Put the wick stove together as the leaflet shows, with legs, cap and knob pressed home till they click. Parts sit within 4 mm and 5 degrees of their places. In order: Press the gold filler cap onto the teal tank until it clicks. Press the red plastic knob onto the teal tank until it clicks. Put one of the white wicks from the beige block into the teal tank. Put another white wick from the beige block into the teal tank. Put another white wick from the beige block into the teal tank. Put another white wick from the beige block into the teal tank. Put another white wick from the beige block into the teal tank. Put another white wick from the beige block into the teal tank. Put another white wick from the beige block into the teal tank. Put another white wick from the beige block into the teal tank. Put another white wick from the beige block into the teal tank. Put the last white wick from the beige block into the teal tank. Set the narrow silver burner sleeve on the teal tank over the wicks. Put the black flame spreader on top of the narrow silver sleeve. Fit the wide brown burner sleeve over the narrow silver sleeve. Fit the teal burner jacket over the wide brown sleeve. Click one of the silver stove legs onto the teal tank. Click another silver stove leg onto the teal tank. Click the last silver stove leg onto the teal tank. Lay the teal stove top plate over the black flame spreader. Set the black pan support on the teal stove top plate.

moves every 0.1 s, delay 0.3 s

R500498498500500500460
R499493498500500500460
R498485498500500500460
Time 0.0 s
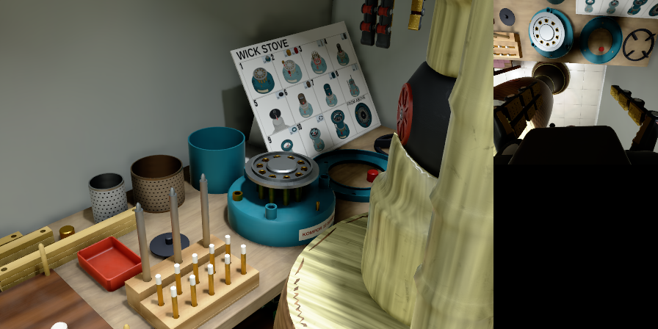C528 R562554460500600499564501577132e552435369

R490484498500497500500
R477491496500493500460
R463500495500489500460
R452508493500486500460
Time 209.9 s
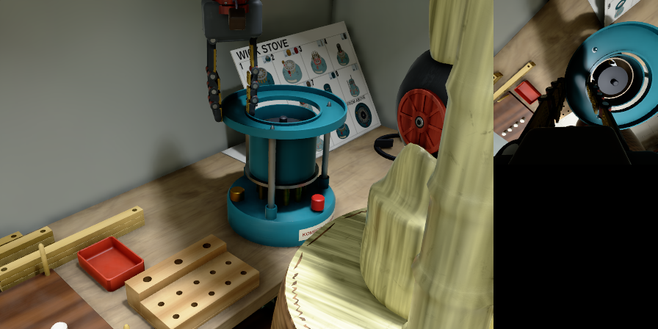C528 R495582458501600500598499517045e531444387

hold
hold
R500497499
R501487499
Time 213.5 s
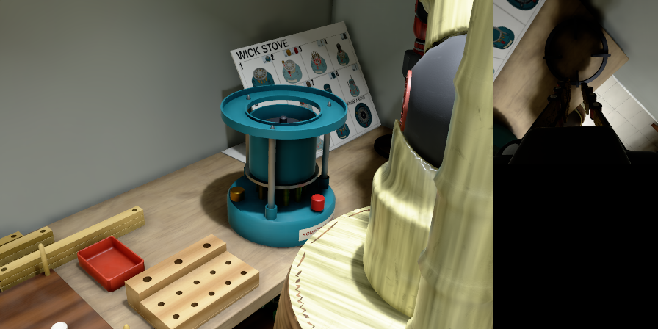C528 R599622524500600499600500500022e576489442

hold
R499506500
R499513500501499500500
R499518499
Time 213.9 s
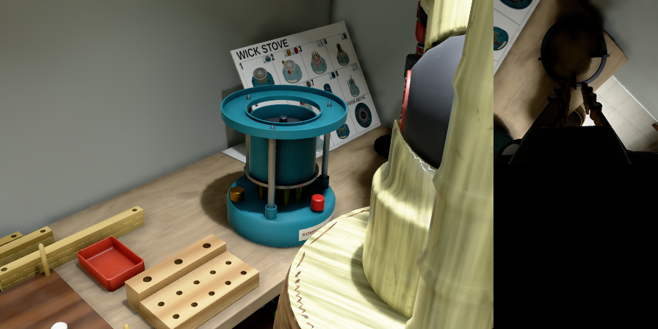C528 R600624524500600499600500499022e577492443

R500518499
R500516499
R500512499500500500478
R500506498
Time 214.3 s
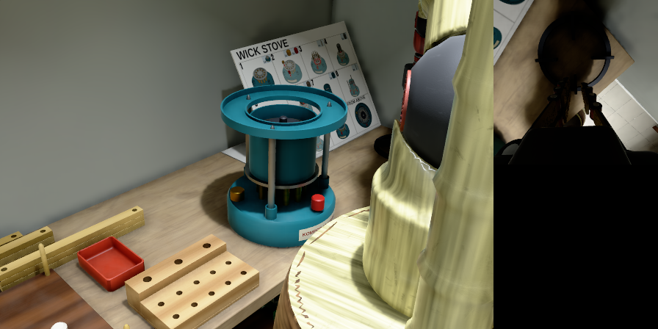C528 R600630524500600500600500500022e577495444

R500501498
hold
hold
hold
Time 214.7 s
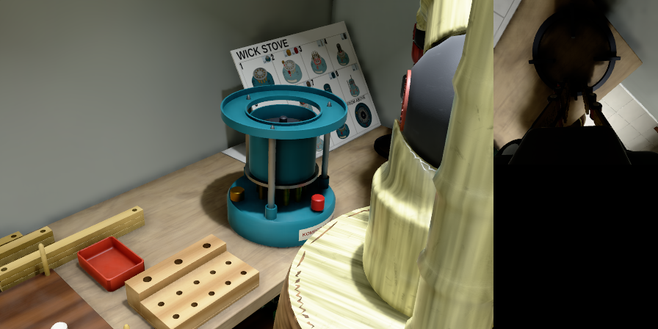C528 R600636524500600499600500500022e577499446

hold
hold
hold
R500486499
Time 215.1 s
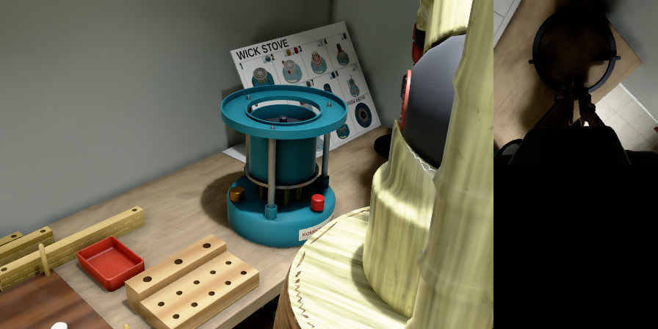C528 R600636524500600500600500500006e577499446

R500472499
R497457497
R493450492
R488447487
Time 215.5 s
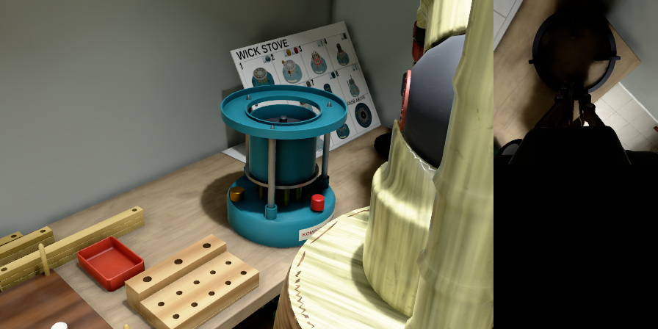C528 R600633524500600499600500500005e577498446

R483450483
R478455479500500500500
R474458476
R472461473
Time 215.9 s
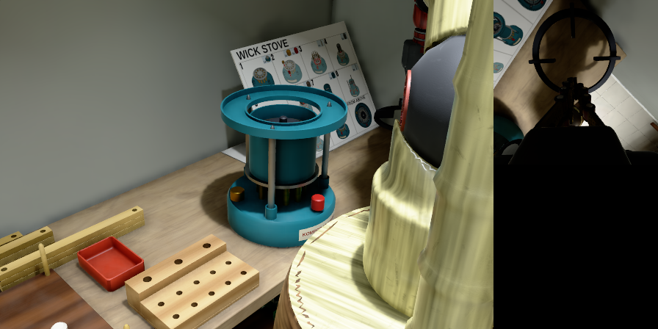C528 R596613520500600500600500500005e574484439

R471463472
R469465471
R468467470
R467470469
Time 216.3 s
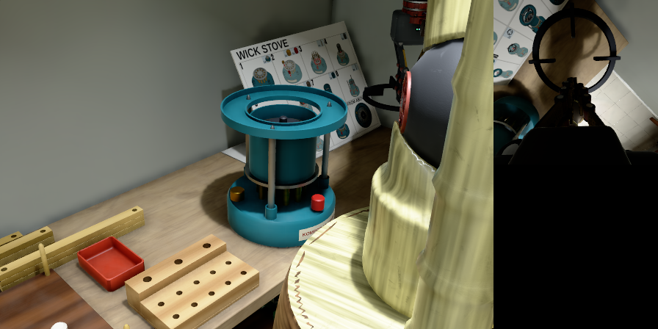C528 R585596510501600501600499500005e567468427

R466472467
R465474466
R464476466
R463479466
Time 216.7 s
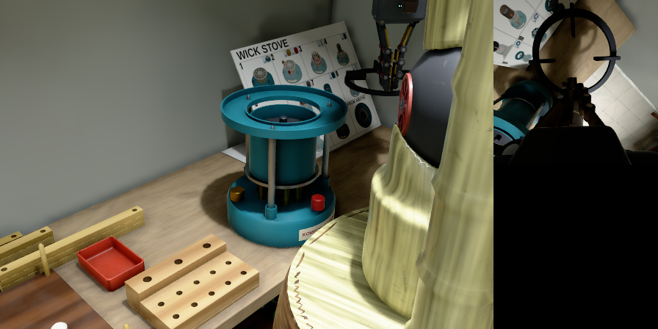C528 R571583498501600501600499500005e559455413

R463481466
R463483465
R462486464
R461489463
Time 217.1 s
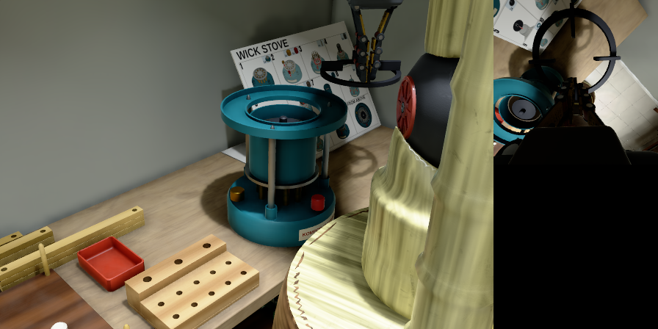C528 R555574483501600500600499500005e553446398

R461491463
R461494463
R461498464
R463503465
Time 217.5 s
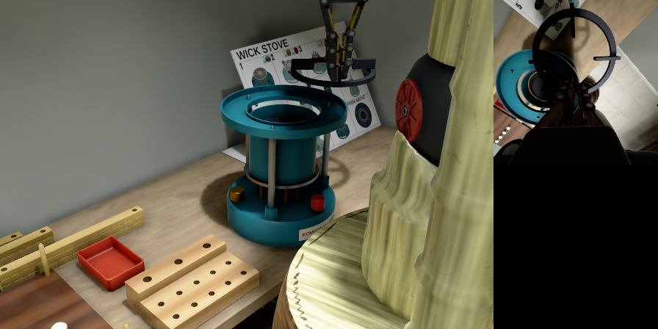C528 R539569468501600500600499500005e547440384

R467507468
R475509476
R485509485
R494506493
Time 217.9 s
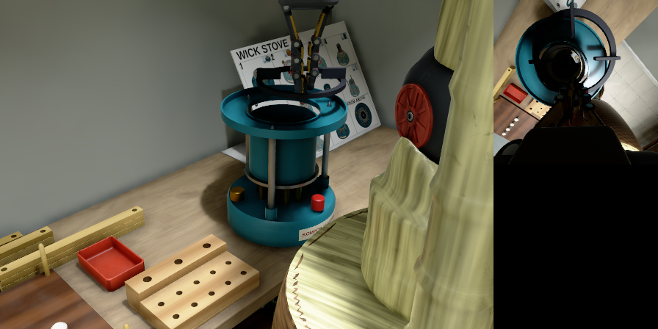C528 R523569453501600500600499500005e545438373

R499501498
hold
hold
R500505499501499501500
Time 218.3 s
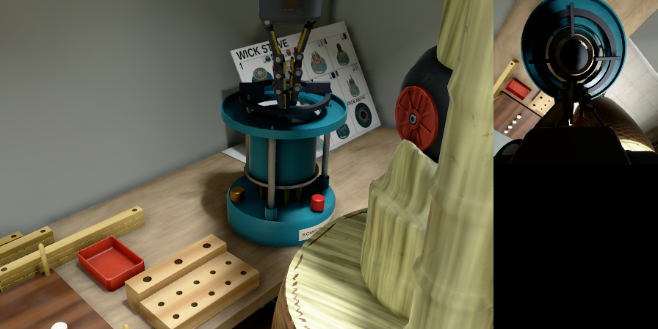C528 R517573448501600500600499500005e543438371

R500511499
R501511498
R501506499
R501504499
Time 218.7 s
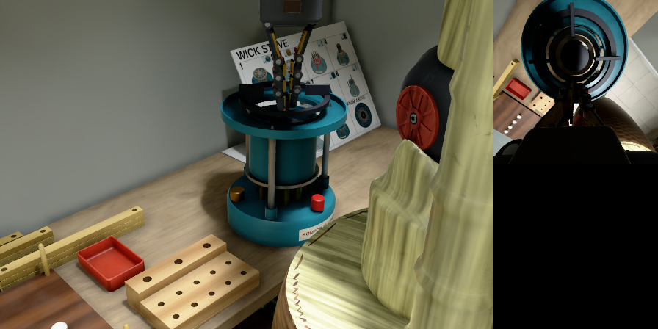C528 R517575448500600500600500501005e543438371

R500504499
R500502499
hold
hold
